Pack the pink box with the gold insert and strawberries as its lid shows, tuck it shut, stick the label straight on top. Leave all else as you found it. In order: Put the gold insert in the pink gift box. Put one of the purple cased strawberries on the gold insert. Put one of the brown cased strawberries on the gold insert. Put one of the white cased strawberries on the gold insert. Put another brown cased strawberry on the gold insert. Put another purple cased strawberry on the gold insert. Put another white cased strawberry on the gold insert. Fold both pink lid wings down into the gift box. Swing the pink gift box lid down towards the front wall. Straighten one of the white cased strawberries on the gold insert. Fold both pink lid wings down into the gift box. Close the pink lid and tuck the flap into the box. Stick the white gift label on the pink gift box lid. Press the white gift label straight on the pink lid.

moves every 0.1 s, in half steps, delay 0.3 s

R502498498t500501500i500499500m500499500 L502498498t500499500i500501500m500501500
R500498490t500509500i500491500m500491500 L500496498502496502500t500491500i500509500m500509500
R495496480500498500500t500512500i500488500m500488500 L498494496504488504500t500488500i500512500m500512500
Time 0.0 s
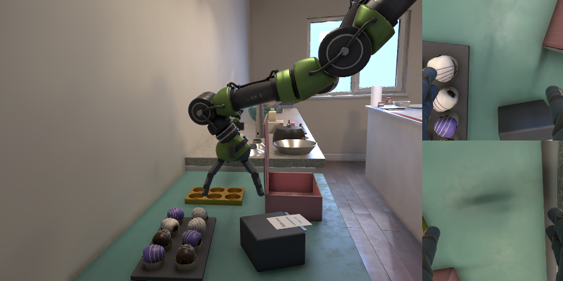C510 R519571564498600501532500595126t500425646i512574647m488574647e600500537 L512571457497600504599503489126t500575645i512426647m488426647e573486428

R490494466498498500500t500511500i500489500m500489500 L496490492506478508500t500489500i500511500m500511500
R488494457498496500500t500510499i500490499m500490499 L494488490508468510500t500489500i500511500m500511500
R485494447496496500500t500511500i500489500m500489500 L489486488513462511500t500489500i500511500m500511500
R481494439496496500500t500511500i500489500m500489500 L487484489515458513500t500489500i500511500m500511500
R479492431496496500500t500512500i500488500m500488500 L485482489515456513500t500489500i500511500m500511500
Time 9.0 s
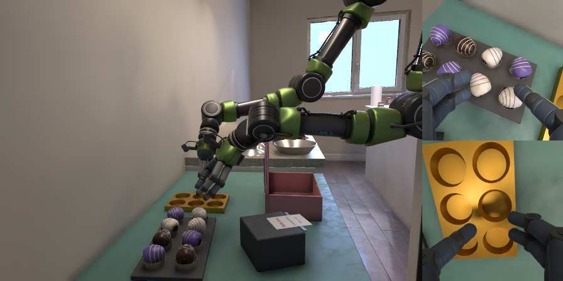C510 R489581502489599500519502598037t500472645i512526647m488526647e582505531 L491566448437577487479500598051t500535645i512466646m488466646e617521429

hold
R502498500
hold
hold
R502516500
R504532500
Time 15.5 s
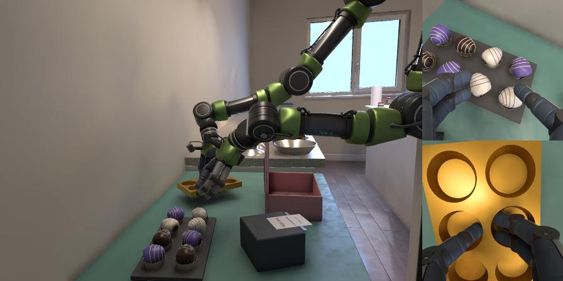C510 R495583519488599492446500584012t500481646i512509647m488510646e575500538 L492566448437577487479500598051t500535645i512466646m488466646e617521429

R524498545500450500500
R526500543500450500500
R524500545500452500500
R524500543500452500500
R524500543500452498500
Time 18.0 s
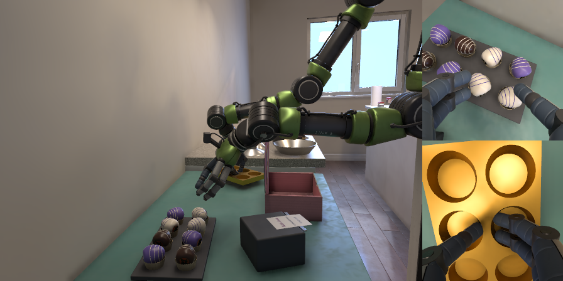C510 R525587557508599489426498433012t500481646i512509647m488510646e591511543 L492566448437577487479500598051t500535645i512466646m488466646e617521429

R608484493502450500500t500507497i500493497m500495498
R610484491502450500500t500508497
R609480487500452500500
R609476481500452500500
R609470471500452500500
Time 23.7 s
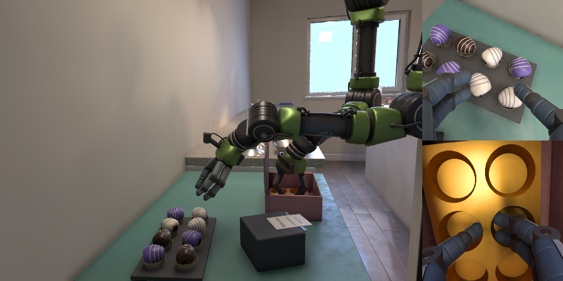C510 R560591492504599513598498480012t500481645i512509646m488510646e637522539 L492566448437577487479500598051t500535645i512466646m488466646e616521429

R525396529505500520500t500493500i500513500m500512500
R540414546507498530500t500488500i500518500m500518501
R551434560510498538500t500492500
R553450568510498542500t500497500
R551460570510498544500i500504500m500504500
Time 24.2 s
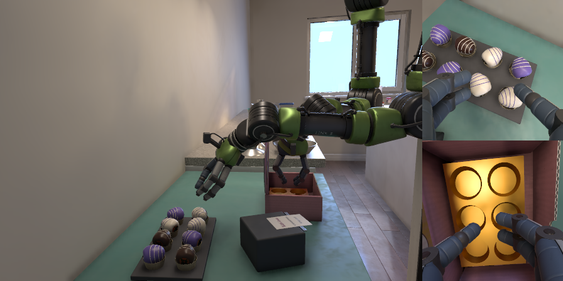C510 R562573494498599515598505480026t500474646i512517647m488517646e643522545 L491566448437577487479500598051t500535645i512466646m488466646e616521429

R545462570510496546500
R541464570510496546500
R535462570510496546500
R529464571510498544500
R525462571510498544500
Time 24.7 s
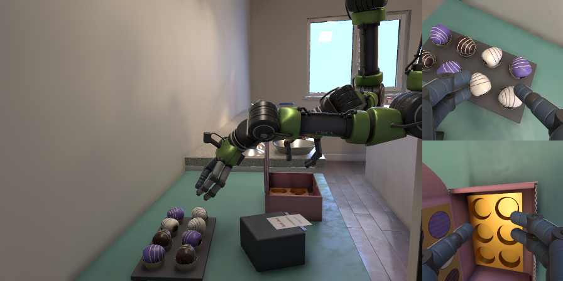C510 R572563508468593521592535483044t500469646i512529647m488529647e655516567 L492566448437577487479500598051t500535645i512466646m488466646e616521429

R521464571510498544500
R519464569510496546500
R517464567510498544500
R517468559510498540500
R514474549508498532500
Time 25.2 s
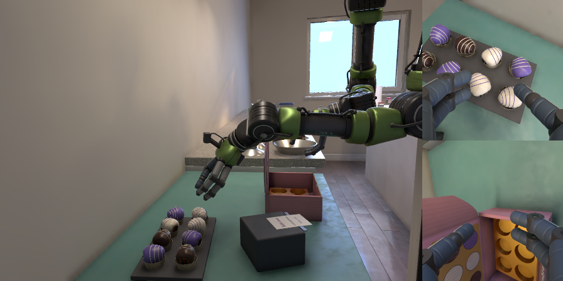C510 R576555523441576526576563488044t500469646i512529647m488530647e654507587 L492566448437577487479500598051t500535645i512466646m488466646e616521429

R510482534505498522500
hold
R504494506502500506500
hold
hold
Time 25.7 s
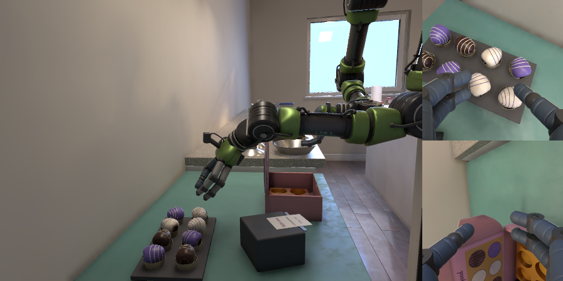C510 R578549534424559528559580493044t500469646i512529647m488530647e648501597 L491566448437577487479500598051t500535645i512466646m488466646e616521429

R502500498
hold
hold
R502500498
hold
R502500496
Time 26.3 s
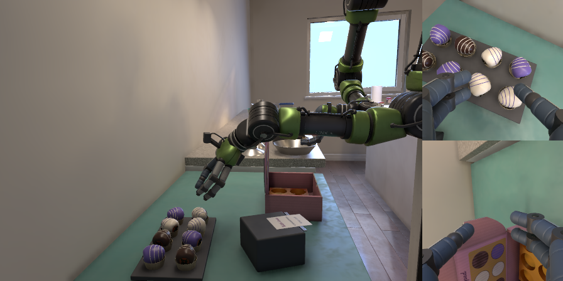C510 R578549535423557528558581493044t500469646i512529647m488530647e647501597 L492566448437577487479500598051t500535645i512466646m488466646e616521429

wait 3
L486502509500498496500
L469508520498494490500
L444514537495492484500
R502500500 L424520548493488478500
L415526556493488476500
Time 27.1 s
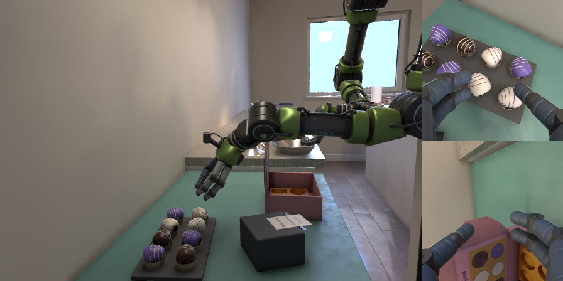C510 R579549534423557528558581493044t500469646i512529647m488530647e647501597 L490566450439578486478501598051t500535645i512466646m488466646e613521430

L417532554493486476500
L442538541495490482500
L467540526
L488530509500498496500
L498516502
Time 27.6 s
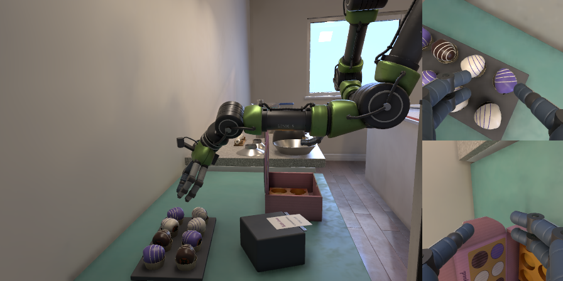C510 R578549535423557528558581493044t500469646i512529647m488530647e647501597 L475572459452585477471509595051t500535645i512466646m488466646e589512437

hold
hold
hold
hold
hold
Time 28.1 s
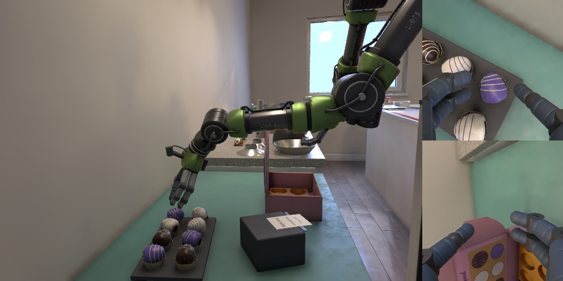C510 R579549535423557528558581493044t500469646i512529647m488530647e646501597 L472577461455586476470511595051t500535645i512466646m488466646e585510438

L504508498
L506518498
L506530498
L504536498
L502540498
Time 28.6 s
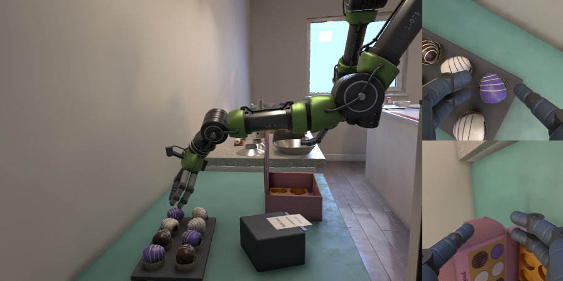C510 R578549535423557528558581493044t500469646i512529647m488530647e646501597 L472578461455586476470510595051t500535645i512466646m488466646e585510438

L502540498
L502528500
hold
hold
hold
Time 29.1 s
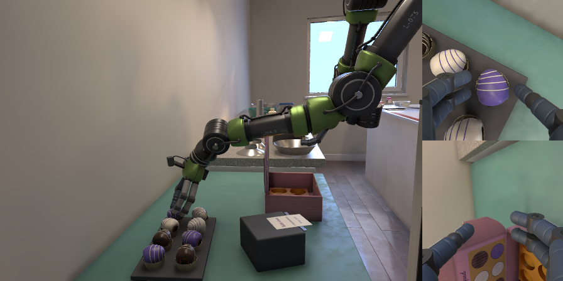C510 R578549535423557528558581493044t500469646i512529647m488530647e647501597 L472586461455586476470511595051t500535645i512466646m488466646e582508439

L502498498
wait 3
L500498498
hold
hold
L502498498
hold
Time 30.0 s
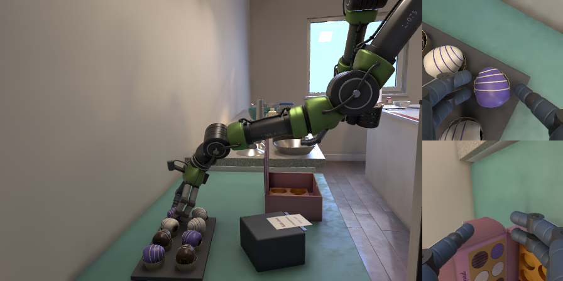C510 R578549535423557528558581493044t500469646i512529647m488530647e646501597 L472587461455586476470510595051t500535645i512466646m488466646e582508439

hold
Lt500495500i500505500m500505500
hold
Lt500495500
Lt500495500i500504500m500504500
Lt500495500i500504500m500504500
Lt500495500i500504500m500504500
Lt500498500i500504500m500504500
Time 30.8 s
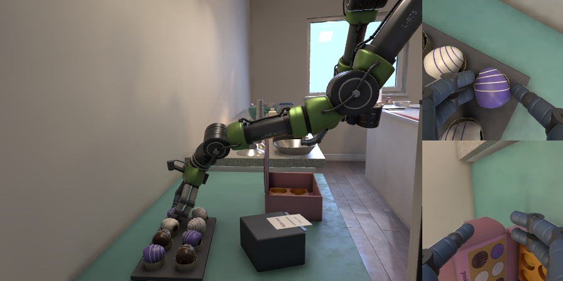C510 R578549535423557528558581493044t500469646i512529647m488530647e646501597 L472587461455586476470510595041t500529645i512471646m488471646e582508439

Li500501500m500501500
Lt500495498i500503499m500503499
Lt500491498i500505499m500505499
L502496498t500491497m500506498
L502492498i500507499m500507499
L502482498
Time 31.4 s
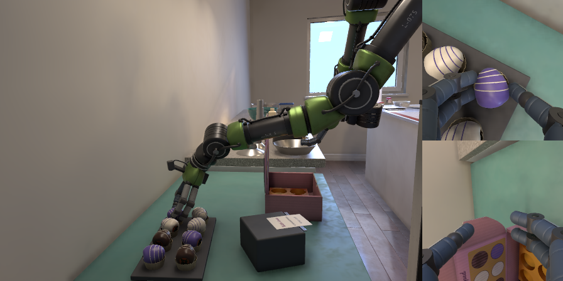C510 R578549535423557528558581493044t500469646i512529647m488530647e646501597 L472587461455586476470511595034t500525645i512474646m488474646e582508439

L502468498i500508498m500508498
L510444496t500493499i500507498
L524418491
L549406482
L577410470
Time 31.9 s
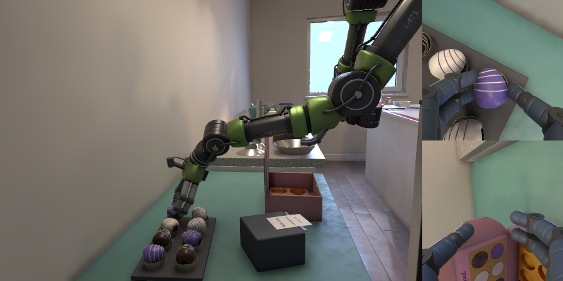C510 R578549535423557528558581493044t500469646i512529647m488530647e646501597 L472582461455586476470510595032t500524645i512475646m488475646e584509438

L600424461
L612434455500498500500
L616438452
L616440452
L616440454
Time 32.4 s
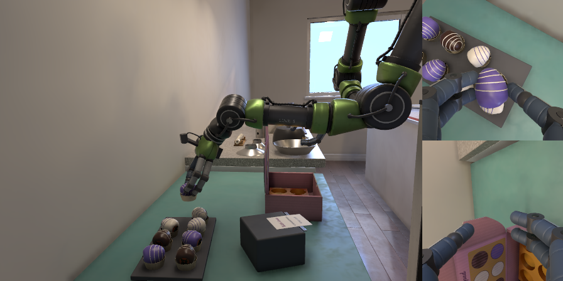C510 R579549535423557528558581493044t500469646i512529647m488530647e646501597 L490564454455586477470510595032t500524645i512475646m488475646e602518434

L616440454
L618440454500498500500
L618440454
L618442456
L618446458
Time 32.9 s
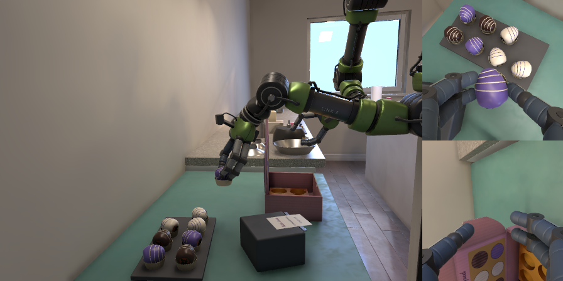C510 R578549535423557528558581493044t500469646i512529647m488530647e647501597 L511553446455586476469510595032t500524645i512475646m488475646e625522429

L619464476
L618490506500500500500
L600520543
L572542579
L543556602500502500500
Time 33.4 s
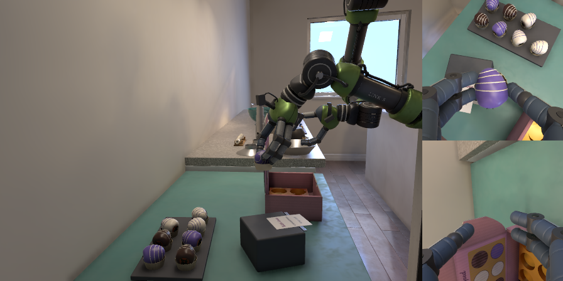C510 R579549535423557528558581493044t500469646i512529647m488530647e647501597 L536543440455586476469509594032t500524645i512475646m488475646e648521425

L525564613
L518566617500502500500
L516566617
L515570611
L517578597500502498500
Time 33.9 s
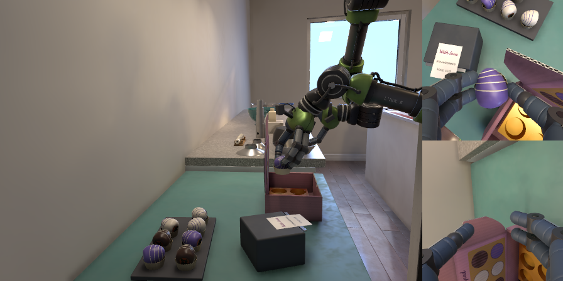C510 R579549535423557528558581493044t500469646i512529647m488530647e647501597 L546554460455586476469510595032t500524645i512475646m488475646e652519416

L514582573
L508576544
L505558518502500500500
L502534504
hold
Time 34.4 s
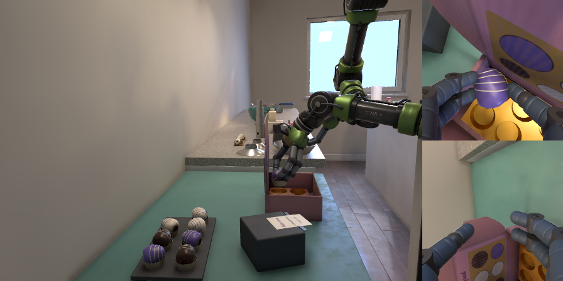C510 R579549535423557528558581493044t500469646i512529647m488530647e647501597 L548572479455586475470511595032t500524645i512475646m488475646e642521417

hold
hold
hold
L500516500
L500536500
L502550500
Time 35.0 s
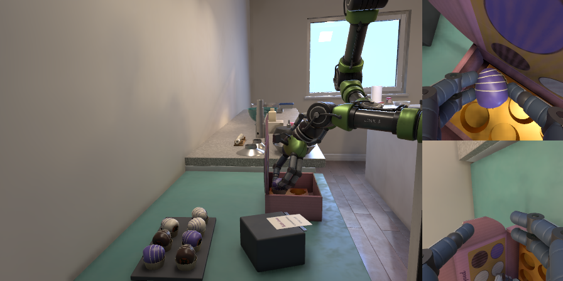C510 R579549535423557528558581493044t500469646i512529647m488530647e647501597 L549575480455586476470510595032t500524645i512475646m488475646e642521417

L502554500
L502550500
L502546500
L502530500
hold
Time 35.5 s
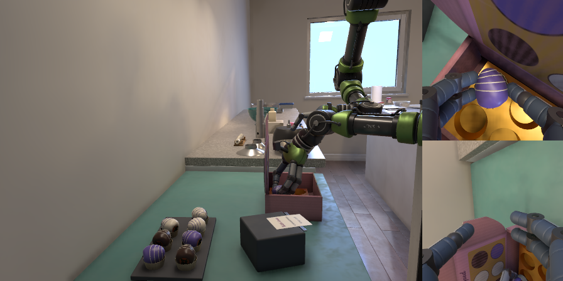C510 R579549535423557528558581493044t500469646i512529647m488530647e647501597 L548583480455586476469511595032t500524645i512475646m488475646e641521418

hold
hold
hold
hold
L502502498
hold
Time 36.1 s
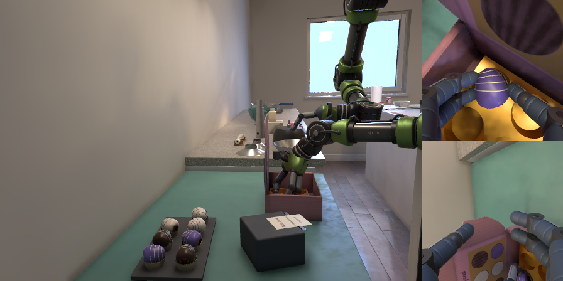C510 R579549535423557528558581493044t500469646i512529647m488530647e647501597 L549588480455586476469510595032t500524645i512475646m488475646e641521418

hold
Lt500495499i500505499m500505499
Lt500498500i500502500m500502500
Lt500501500i500499500m500499500
Lt500502500i500498500m500498500
Lt500504500i500497500m500496500
Li500497500
hold
Lt500503501i500500499m500498500
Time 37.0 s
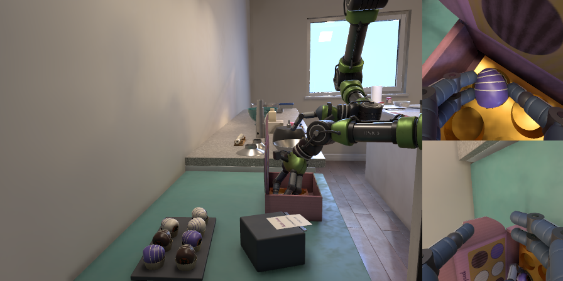C510 R579549535423557528558581493044t500469646i512529647m488530647e647501597 L549588480455586476469510595036t500526645i512472647m488472646e641521418

L500498500t500504501m500499500
L500482498m500501500
L500458498
L499424488500502500500t500502500i500499501m500501500
L499404474498504502500
L495412438498512502500
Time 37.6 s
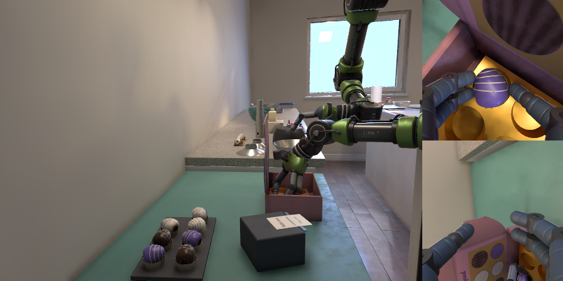C510 R579549535423557528558581493044t500469646i512529647m488530647e647501597 L549586480455586476470510595041t500529646i512472646m488471646e641521418

L491434404496518504500
L486458377494524504500m500499500
L484470367494526506500
L475476365494528508500
L464482368494528510500
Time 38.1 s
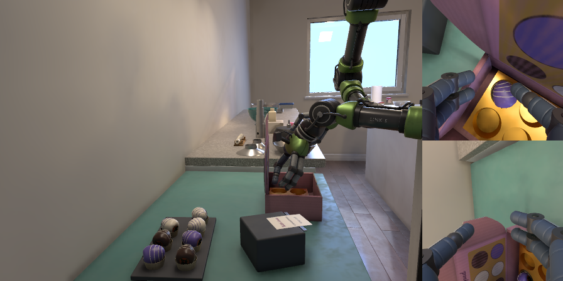C510 R579549535423557528558581493044t500469646i512529647m488530647e647501597 L547570469453585479476511597043t500531646i512471647m488471646e651519415

L446488374497530512500
L430494383497532514500
L411500394499534516500
L397504405499534516500
L388508417501532516500
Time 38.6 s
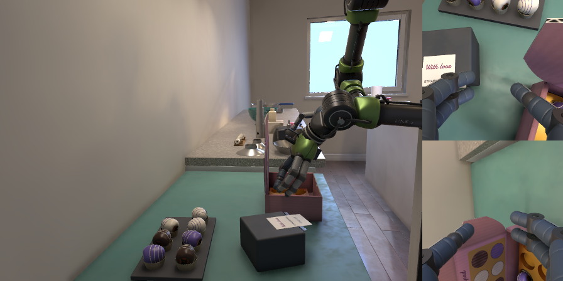C510 R579549535423557528558581493044t500469646i512529647m488530647e647501597 L540566442444582487496513599043t500531646i512471647m488470646e657519427

L384512425501532516500
L380514430503532516500
L381514432503532516500
L381514434503532516500
L381514434503530516500
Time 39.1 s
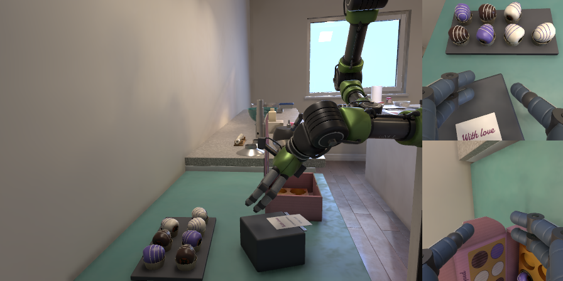C510 R579549535423557528558581493044t500469646i512529647m488530647e647501597 L515568423433574504520513597043t500531646i512471647m488470646e632522428

L383516436503530516500
L391520439503528514500
L422532454500522510500
L455540472500514506500
L483534489
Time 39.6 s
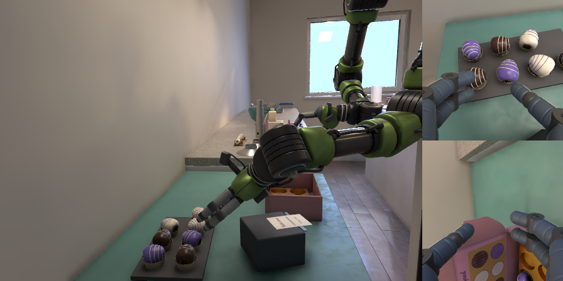C510 R578549535423557528558581493044t500469646i512529647m488530647e647501597 L492571411428566520538514591043t500531646i512471647m488470646e601517415

hold
hold
L502500502
hold
hold
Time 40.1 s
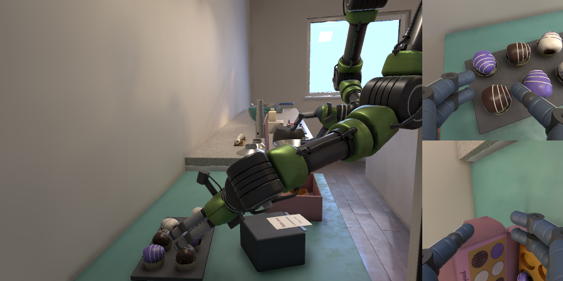C510 R578549534423557528558581493044t500469646i512529647m488530647e646501597 L484577406427563526545515588043t500531646i512471647m488470646e591512410

L504510500t500504500i500495500m500496500
L506520500
L506532500i500496500
L506538502
L504540502t500501500
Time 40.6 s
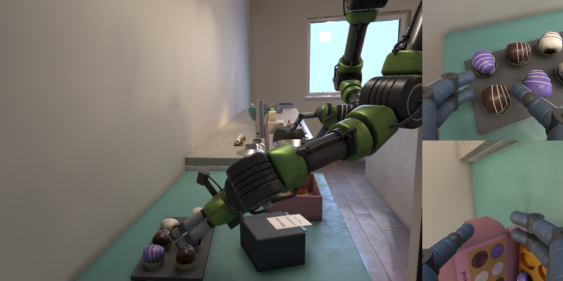C510 R578549534423557528558581493044t500469646i512529647m488530647e647501597 L484578407427564526545515588047t500532646i512469647m488469646e591512410

L504538500
L502526500
hold
L502504500
hold
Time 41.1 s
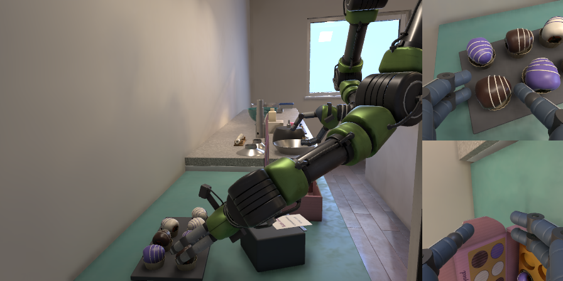C510 R578549534423557528558581493044t500469646i512529647m488530647e647501597 L485587407427564526545515588051t500535646i512466647m488467646e588510408

hold
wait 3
L502496502
hold
hold
L502498500
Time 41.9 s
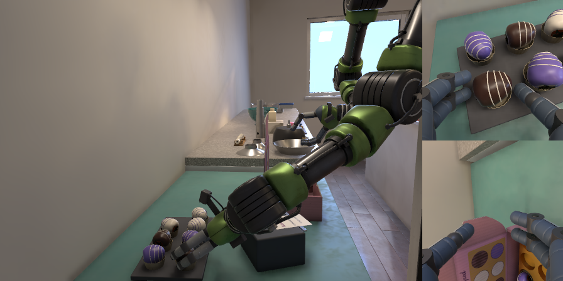C510 R578549534423557528558581493044t500469646i512529647m488530647e647501597 L484588407427564526545515588051t500535646i512466647m488467646e587509408

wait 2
Lt500495500i500505500m500505500
hold
Lt500495500i500505500
Lt500495500i500505500m500505500
Lt500495500i500505500
